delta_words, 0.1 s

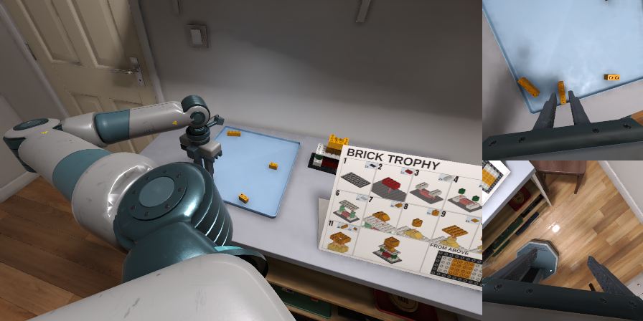R 466 345 -196, 0 100 0, 38 0 -93, 128. L -124 538 520, 0 100 0, 84 0 -55, 30. Base. Head 68 41. Camera 592, 0 66 75, 100 0 0

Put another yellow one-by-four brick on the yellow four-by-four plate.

R right 0 tipaway 0 L left 1 down 4 tipaway 0 B500500500
